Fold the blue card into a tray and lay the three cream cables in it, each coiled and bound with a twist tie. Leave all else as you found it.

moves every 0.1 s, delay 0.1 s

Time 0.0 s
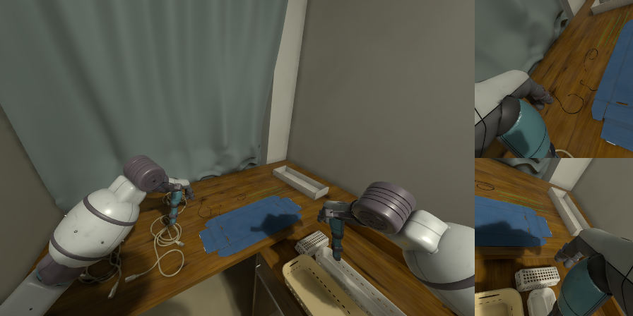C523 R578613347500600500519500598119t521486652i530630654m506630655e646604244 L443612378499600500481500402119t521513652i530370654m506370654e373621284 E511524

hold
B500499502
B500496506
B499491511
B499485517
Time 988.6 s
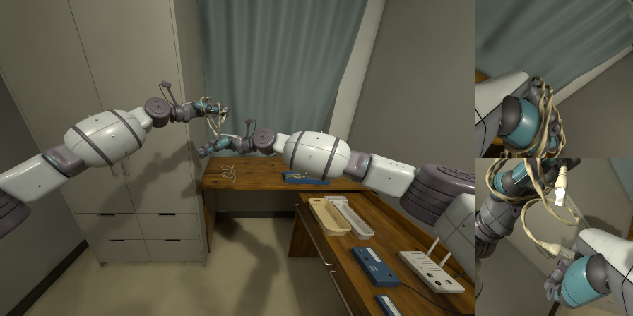C522 R465555399411532468466500594000t520554653i530563655m505559654e611552320 L486520421599511492492500400000t521456654i529437655m507441654e371555309 E500523

hold
Rt501497500i500501500m500506501
Ri500502500
R501501500 L501501501
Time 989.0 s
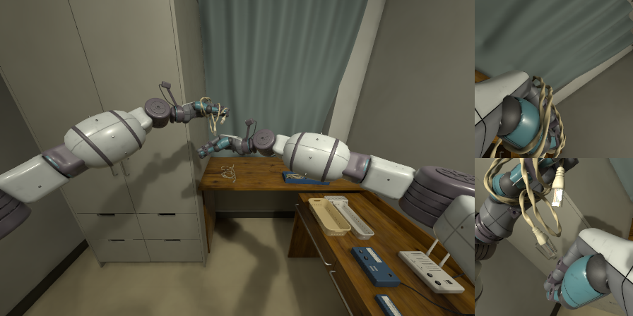C522 R465556400411531468466500594000t520552653i530564655m505561653e611553321 L486520421599511491491499400000t521456654i529437655m507441654e371556310 E500523

R501501500t501500499i501503500 L501501500
Rt501502499i501503500
Rt501503499i501502500m500499500
Rt502504499i500502500
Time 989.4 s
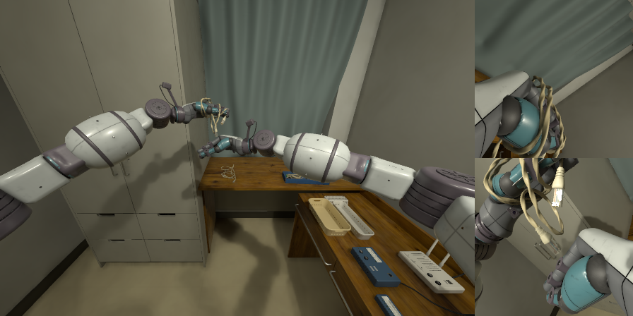C522 R466556400411531468466500594000t519549653i531562655m505565655e611554321 L486520421599511491491499400000t521456654i529437655m507441654e371556310 E500523

Rt502504499i500502500
Rt502503499i500503500
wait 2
Rt501503499i501503500
Ri501503500
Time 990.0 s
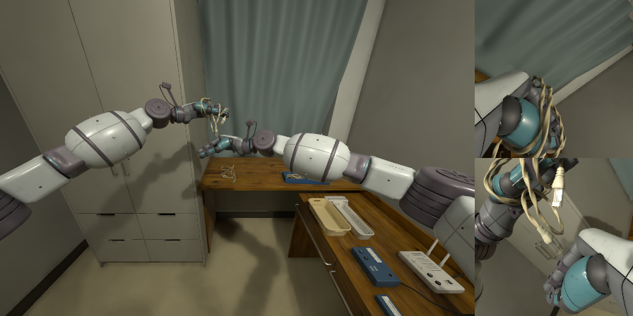C522 R466556399411531468466500594000t519549653i530561654m505564655e611554321 L486520421599511491491499400000t521456654i529437655m507441654e371556310 E500523

Ri501503500
Ri500503500
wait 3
Ri501504500
Ri501504500
Ri501504500
Ri501504500
Ri500504500
Ri500504500
Ri500504500m500499499
Ri501504500
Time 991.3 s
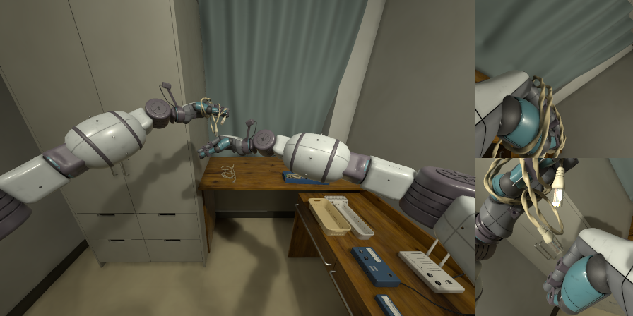C522 R466556399411531468466500594000t519549652i531561654m505564654e611554321 L486520421599511491491499400000t521456654i529437655m507441654e371556310 E500523

Ri501504500
Ri501504500m501499500
Ri501504500
R510501500i500504500
R526502500i500504500
R540503500i500504500e524510485
R545502500i501504500e526510483
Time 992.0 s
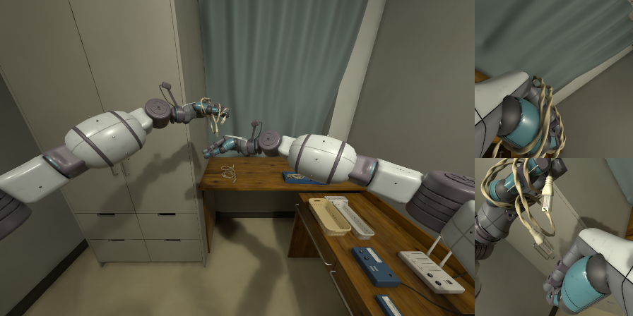C522 R470557399411531468466500594000t519549652i531561654m506563654e615555319 L486520421599511491491499400000t521456654i529437655m507441654e371556310 E500523

R544502500i501504500e524510483 L502499500
R542502501i501504500e522511483
R539499504500500501500t501502499i501504500e518509485
R537498507499500502500i501504500e515509487
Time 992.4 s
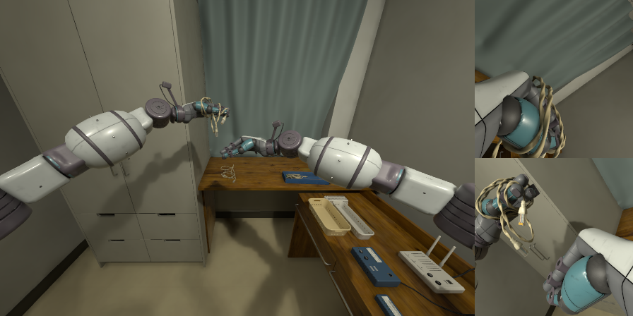C522 R490557400410531468467500594000t519549652i531561654m506563654e625559311 L486520421599511491491499400000t521456654i529437655m507441654e371556310 E500523

R535494510499500503500t501500499i501507501m500502500e511509490
R532491514498501504500t501490501i502515502m499511501e507508493
R529487519498502505500t501479501i501521502m499519501e503507496
R526484522498502506500t501477500i500525501m500515499e499506500
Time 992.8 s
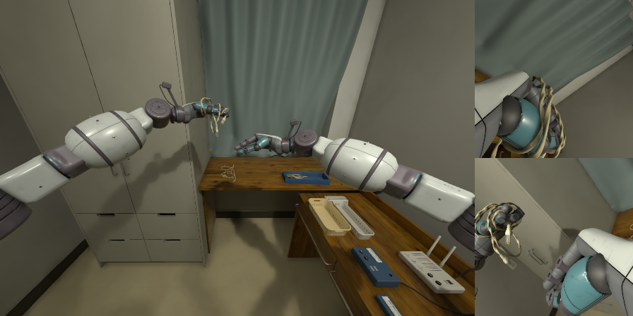C522 R505554404409526469468500595004t519545652i532569656m506569655e630562307 L486520421599511491491499400000t521456654i529437655m507441654e371556310 E500523

R523483525498503507500t501485500i499520500m500515500e495505503
R522479527498503508500i498509499m500509500e492506505
R521477528498503508500i499502498e488511508
R521480529497504508500t500500501e486512509
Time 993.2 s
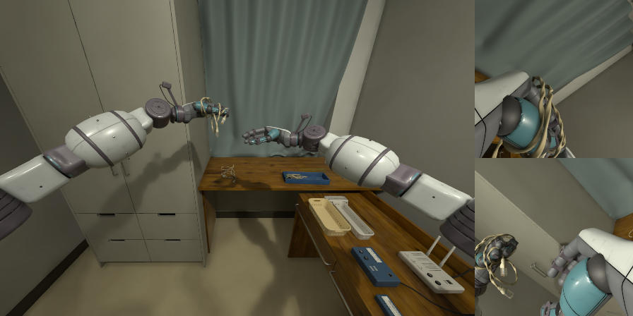C522 R515545415405516472471499596042t520526653i531590656m506587655e628565308 L486520421599511491491500400000t521456654i529437655m507441654e371556310 E500523

R516485523498503506500t500501500i499499499e489506508
R508489512
Rt501501500
Rt501501500
